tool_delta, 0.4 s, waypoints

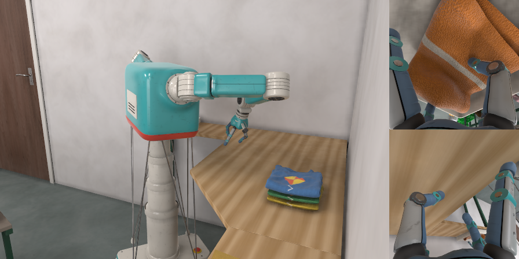R 195 470 1478, -18 93 32, -78 -33 52, 48, tips 0 -31 123, 90 0 114, 0 31 123, -96 0 109. L -132 525 2060, -10 99 6, 84 12 -53, 65, tips 0 39 123, 96 0 108, 0 -39 123, -95 0 110. Base. Camera 564, 0 28 96, 100 0 0

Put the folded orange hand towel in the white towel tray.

R500500500500500500499t500500500i503500497m500500500r500500500 L500495501498500498511t500506500i500500500m500495500r498500498 B500500500
